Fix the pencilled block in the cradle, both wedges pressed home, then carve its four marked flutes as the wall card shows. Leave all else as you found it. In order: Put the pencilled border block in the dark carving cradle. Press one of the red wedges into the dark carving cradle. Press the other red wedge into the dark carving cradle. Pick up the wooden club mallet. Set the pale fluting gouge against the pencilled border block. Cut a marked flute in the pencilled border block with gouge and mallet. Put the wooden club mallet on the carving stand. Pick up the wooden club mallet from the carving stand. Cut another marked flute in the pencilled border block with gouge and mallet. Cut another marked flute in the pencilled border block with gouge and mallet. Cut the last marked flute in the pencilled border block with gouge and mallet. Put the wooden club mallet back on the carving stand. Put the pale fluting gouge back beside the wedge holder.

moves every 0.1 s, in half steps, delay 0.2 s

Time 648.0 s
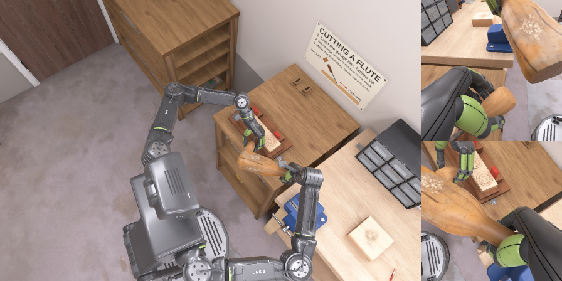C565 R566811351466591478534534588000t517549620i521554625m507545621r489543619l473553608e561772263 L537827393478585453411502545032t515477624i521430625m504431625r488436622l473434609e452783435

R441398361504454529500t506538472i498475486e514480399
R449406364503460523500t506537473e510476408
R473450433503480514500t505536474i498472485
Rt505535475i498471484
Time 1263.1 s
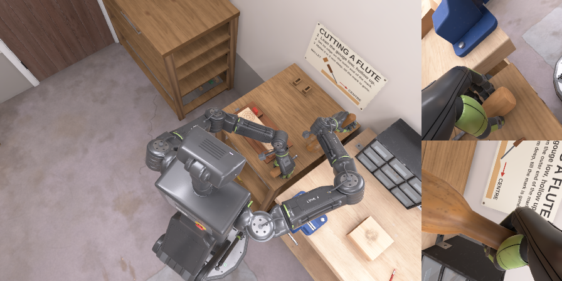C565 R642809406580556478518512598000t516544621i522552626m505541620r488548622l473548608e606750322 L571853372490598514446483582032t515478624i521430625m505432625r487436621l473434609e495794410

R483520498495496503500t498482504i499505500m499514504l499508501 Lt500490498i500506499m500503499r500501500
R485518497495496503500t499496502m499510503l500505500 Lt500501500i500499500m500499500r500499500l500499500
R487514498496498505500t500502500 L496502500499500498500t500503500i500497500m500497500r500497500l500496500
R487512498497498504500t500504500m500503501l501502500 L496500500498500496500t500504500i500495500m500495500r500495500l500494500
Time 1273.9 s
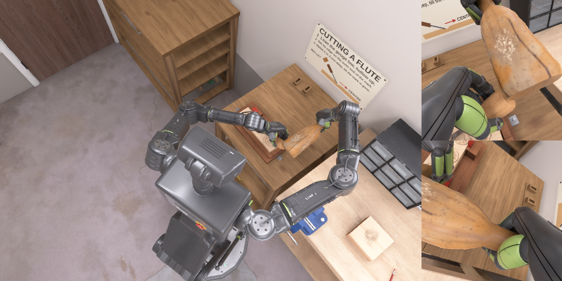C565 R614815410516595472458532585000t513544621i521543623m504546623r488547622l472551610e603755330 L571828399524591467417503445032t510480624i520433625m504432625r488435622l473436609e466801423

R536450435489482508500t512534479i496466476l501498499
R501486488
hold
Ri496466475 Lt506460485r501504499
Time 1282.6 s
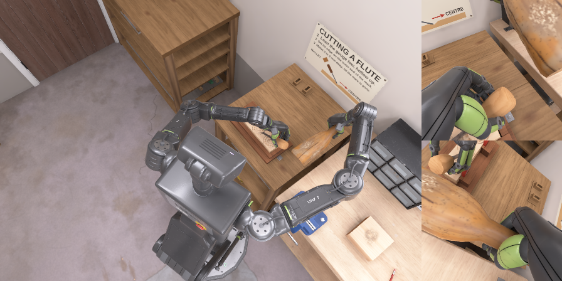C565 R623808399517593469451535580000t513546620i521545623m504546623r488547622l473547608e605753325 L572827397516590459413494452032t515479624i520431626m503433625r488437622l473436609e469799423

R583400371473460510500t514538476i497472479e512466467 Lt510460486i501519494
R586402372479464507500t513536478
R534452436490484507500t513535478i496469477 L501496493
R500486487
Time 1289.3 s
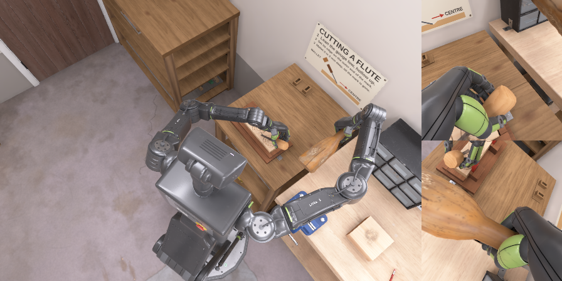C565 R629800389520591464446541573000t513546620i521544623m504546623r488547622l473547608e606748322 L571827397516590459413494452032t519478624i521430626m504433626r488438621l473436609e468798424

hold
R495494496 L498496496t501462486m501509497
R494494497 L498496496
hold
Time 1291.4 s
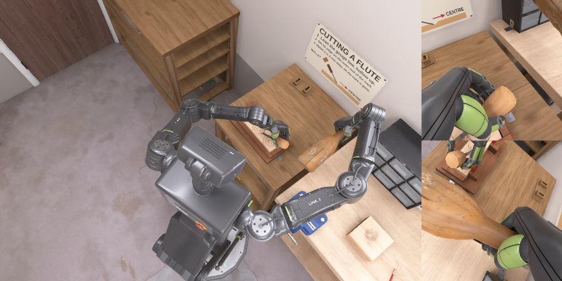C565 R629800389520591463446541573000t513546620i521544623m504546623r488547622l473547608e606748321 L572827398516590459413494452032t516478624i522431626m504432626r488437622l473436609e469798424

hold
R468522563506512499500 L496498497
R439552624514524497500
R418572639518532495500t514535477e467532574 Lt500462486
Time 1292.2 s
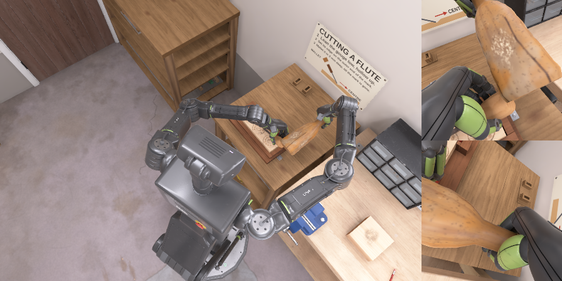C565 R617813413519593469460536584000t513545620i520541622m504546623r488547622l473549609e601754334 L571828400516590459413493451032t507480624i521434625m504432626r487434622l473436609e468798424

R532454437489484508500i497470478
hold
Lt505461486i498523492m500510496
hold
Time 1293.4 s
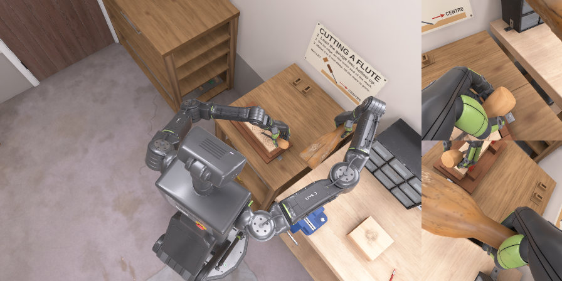C565 R631798394523590463443543570000t513546620i521543623m504546623r488547622l473547608e602749330 L572827398516590459413494452032t516479624i519431626m504433626r488437621l473436609e469798424

hold
L496496497
L496490497
R492494498 L495488496
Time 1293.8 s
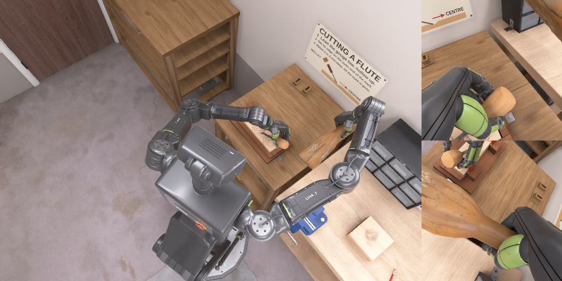C565 R631798394523590464444543570000t513546620i521543623m504546623r488547622l473547608e603748329 L572827398516590459413494452032t516479624i519431626m504433626r488437621l473436609e469798424

L495494496
L496504497
hold
hold
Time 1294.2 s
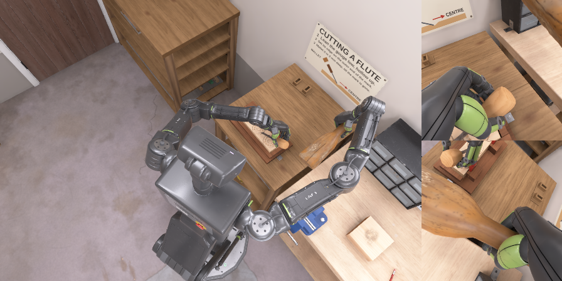C565 R631798394523590463443543570000t513546620i521543623m504546623r488547622l473547608e602749330 L572826397516590459413494452032t516479624i519431626m504433626r488437621l473436609e469798424

hold
Lt502462486
hold
L496498500
L495498503
hold
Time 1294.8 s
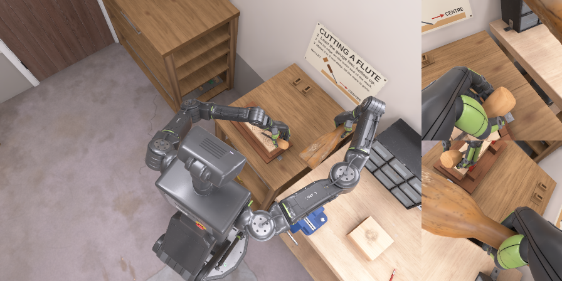C565 R631798394523590463443543570000t513546620i521543623m504546623r488547622l473547608e602749330 L572827397516590459413494452032t515479624i519431626m504433626r488437622l473436609e469798423

L495496503
L496496500
hold
R484506509502504504500
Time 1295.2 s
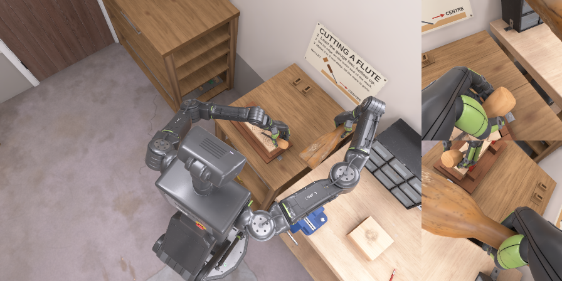C565 R631798394523590463443543570000t513546620i521543623m504546623r488547622l473547608e602749330 L572827398516590459413494452032t515479624i519431626m504433626r488437622l473436609e469798424

R461544546514518504500 L497498499
R438576583522530504500e503536505
R421584602526536502500e494536519 L497500499
R442548570515524503500
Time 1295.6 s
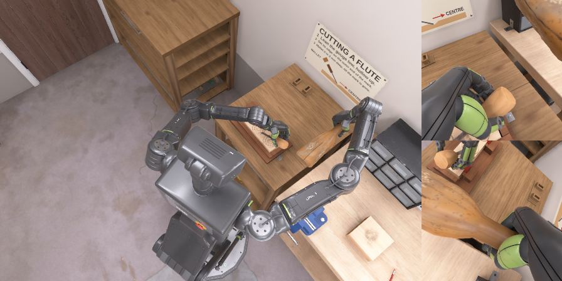C565 R628803398521592467447539575000t513546620i521543623m504546623r488547622l473547608e603751329 L572827398516590459413494452032t515479624i519431626m504433626r488437622l473436609e469798424

R525458454489484506500t515536477
R590394372475458509500i497473480 Lt511460486i501519494
R578412388481468508500t514535478i497471479
R524464448490488507500
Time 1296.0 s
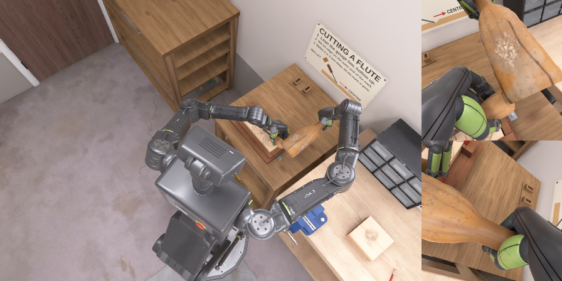C565 R621812408518594471452534581000t513546620i521543623m504546623r488547622l473548608e603754331 L571827399516590459413494452032t510480624i519433625m504433625r488435622l473436609e468799424

Li500521492
R492492502i497470478
hold
R494492497497500504500
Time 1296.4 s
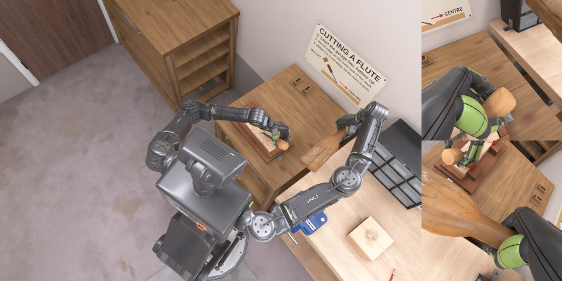C565 R632801393521592467441539571000t513547620i521544623m504547623r488547622l473547608e604751328 L572827397516590459413494452032t514479624i521432626m504433625r488437622l473436609e469799423

hold
hold
hold
hold
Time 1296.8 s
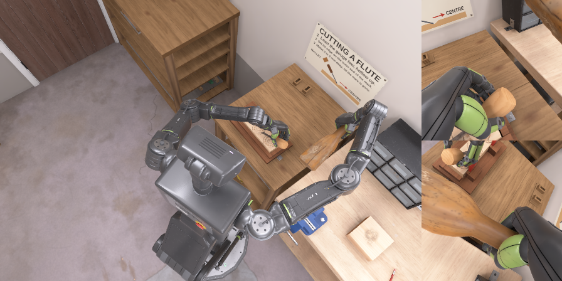C565 R632801394521592467441539571000t513547620i521543623m504547623r488547622l473547608e604751328 L572827398516590459413494452032t515479624i521432625m504433625r488437622l473436609e469799424

R490494499
R489494501
R491494500
hold
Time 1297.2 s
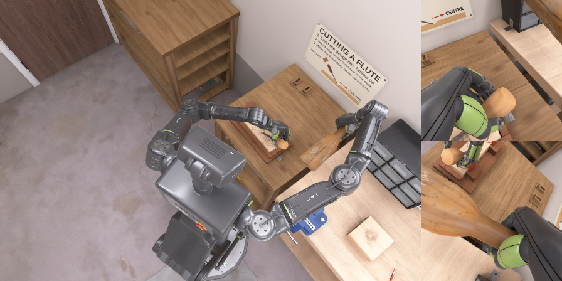C565 R632801394521592467441539571000t513547620i521543623m504547623r488547622l473547608e604751328 L572827398516590459413494452032t515479624i521432625m504433625r488437622l473436609e469799424

hold
L495496496
L493496495
hold
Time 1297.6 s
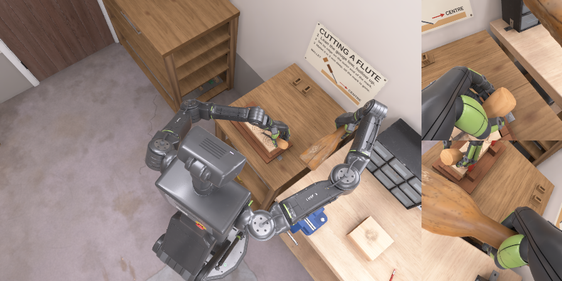C565 R632801394521592467441539571000t513547620i521543623m504547623r488547622l473547608e603751329 L572827398516590459413494452032t515479624i521432625m504433625r488437622l473436609e469799424

hold
Lt506461485m500509497
hold
R488498502497502504500
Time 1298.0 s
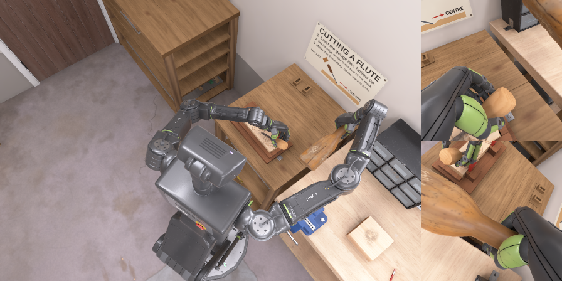C565 R632801394521592467441539571000t513547620i521543623m504547623r488547622l473547608e603751329 L571827397516590459413494452032t515479624i521432625m504433625r488437622l473436609e468799424

R464524531506518503500e503506494
R437554564516536500500e508516489 L497498499
R422568587520544499500e499526507
R434552579516534500500e492524523
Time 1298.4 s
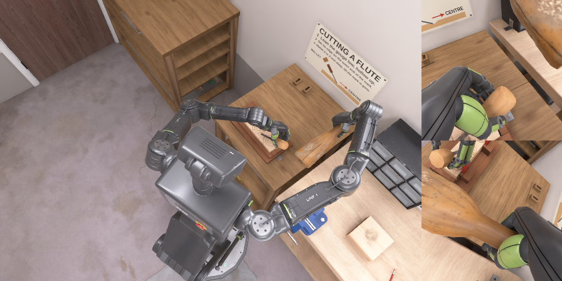C565 R627806399519593470448536577000t513547620i521543623m504547623r488547622l473547608e604751328 L572827397516590459413494452032t517479624i521431625m504433625r488437621l473436609e468799424

R508478477494494506500e500498500 L498496496
R579406380476460511500t515537476i497473480e507470476
R579410380478466510500t514535477
R531456440489484508500
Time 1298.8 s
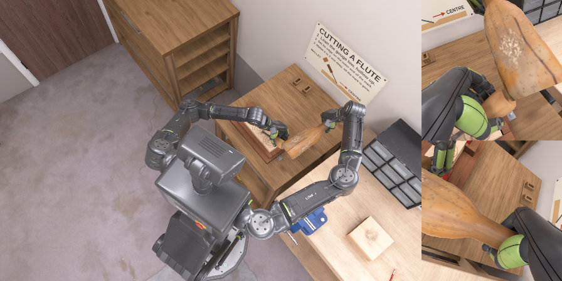C565 R624809403518594471453535581000t513547620i521543623m504546623r488547622l473547608e604754328 L571827398517590459413494452032t515479624i521432625m504433625r488437621l473436609e468799424

R501486488i497471479
L494498506
hold
hold
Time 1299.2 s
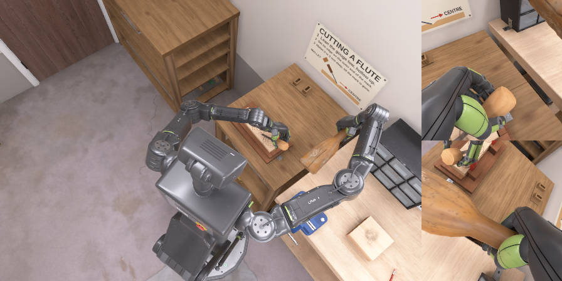C565 R632801391520592467442538572000t513547620i521543623m504547623r488547622l473547608e605750325 L572827396516590459413494452032t517479624i521431625m504433625r488437621l473436609e469799423

hold
hold
R496494493 L498496496
R496494493 L498496496t503461486i499522493
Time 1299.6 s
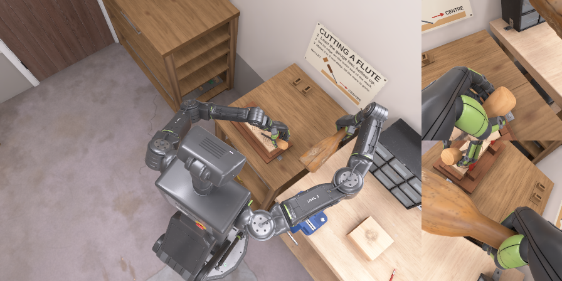C565 R632801392520592467443539572000t513547620i521543623m504547623r488547622l473547608e605750325 L572827397516590459413494452032t517479624i521431625m504433625r488437621l473436609e469799423

L496496497
hold
hold
R491486505495500503500 L498490501
R489478513494500501500 L499486503
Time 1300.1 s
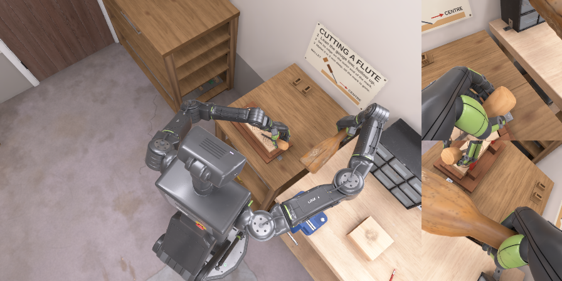C565 R633801391520592467443539572000t513547620i521543623m504547623r488547622l473547608e605750324 L572827396516590459413494452032t517479624i521431625m504433625r488437621l473436609e469799423

R488478516496500500500 L498492505t502462486
R488482511496502500500 L497504504
hold
R493490499496500502500
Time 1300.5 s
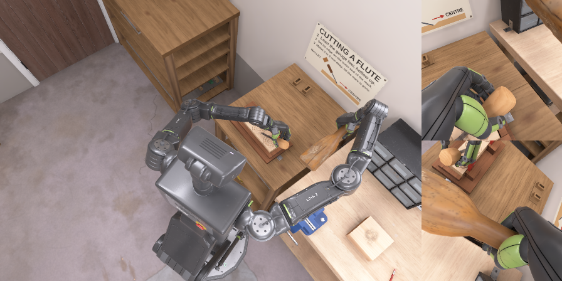C565 R632799394522591466443541572000t513547620i521543623m504547623r488547622l473547608e603749328 L572826397516590459413494452032t517479624i521431625m504433625r488437621l473436609e469798424

hold
R493494495
hold
L496498500
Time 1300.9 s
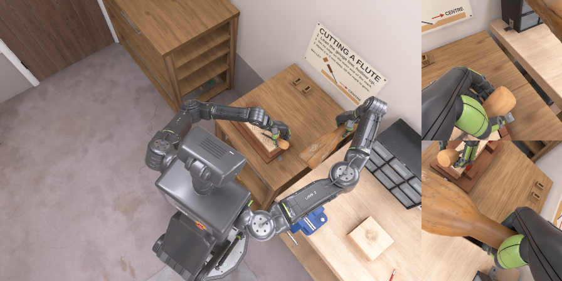C565 R632798395523591465444542572000t513547620i521543623m504547623r488547622l473547608e602748330 L572827397516590459413494452032t516479624i521431625m504433625r488437621l473436609e469799423

hold
Lt501462486m501510496
R492494498 L496498500
R491494500 L495498503
hold
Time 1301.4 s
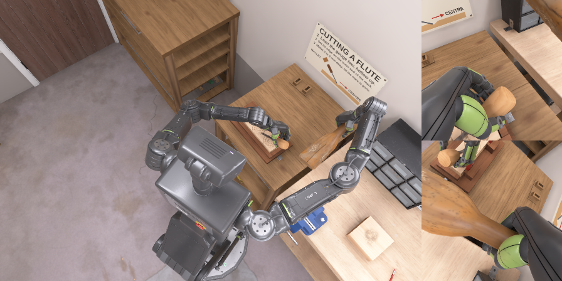C565 R632798395523591465444542572000t513547620i521543623m504547623r488547622l473547608e603748329 L572827397516590459413494452032t516479624i521431625m504433625r488437621l473436609e469799423

R490494499
hold
hold
R468534538509514504500
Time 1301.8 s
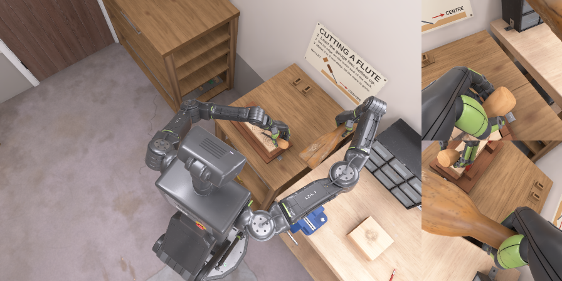C565 R632798395523591465444542572000t513547620i521543623m504547623r488547622l473547608e602748330 L572827398516590459413494452032t516479624i521431625m504432625r488437622l473436609e469799423

R441572580521530505500 L496498497
R423586603524538503500e497540515
R435558583519530501500e493522517
R508476477496492505500e501494497 L498494496
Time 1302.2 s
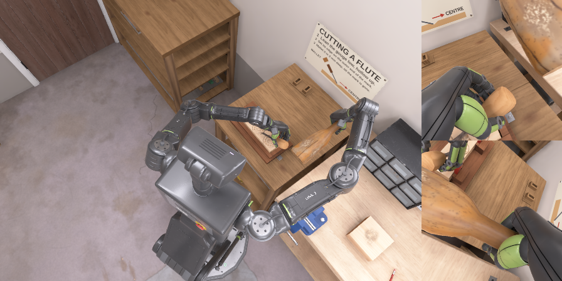C565 R626807404519593470452536580000t513547620i521543623m504547623r488547622l473547608e603753331 L572827398516590459413494452032t516479624i521431625m504432625r488437622l473436609e469799423

R580406382475462509500i497474481e505470484 Lt510460486i499518494m500509497
R584410382479466507500i497472480
R533456439489484508500i497471479
Li500521493
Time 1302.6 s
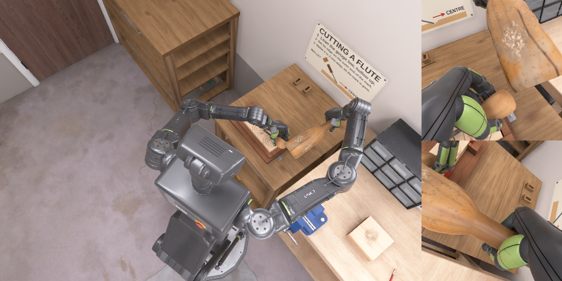C565 R628806402521593470448537577000t513547620i521543623m504546623r488547622l473547608e603752330 L572827398517590459413494452032t512480624i521433625m504433625r488436622l473436609e469799423

hold
hold
hold
R495492491
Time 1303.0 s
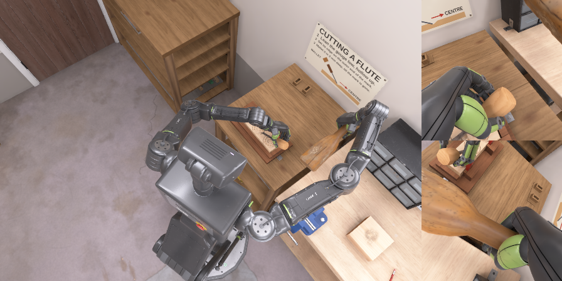C565 R633801395521592468442538572000t513547620i520543622m504547623r488547622l473547608e603750330 L572827398516590459413494452032t515479625i521431626m504433625r488437622l473436609e469799423

hold
R495492491 L498496496
R493492492 L498496496
R494492494
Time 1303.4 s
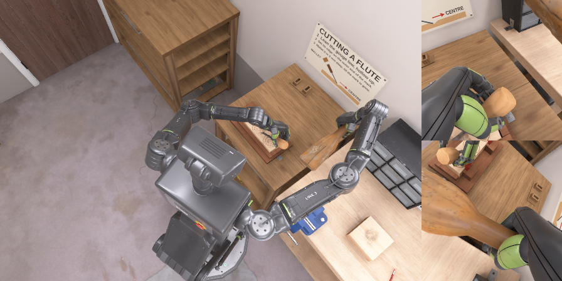C565 R633801395521592468443538572000t513547620i520543622m504547623r488547622l473547608e603750329 L572827398516590459413494452032t515479625i521431626m504433625r488437622l473436609e469799423

L496496497
hold
hold
L496490500497500499500
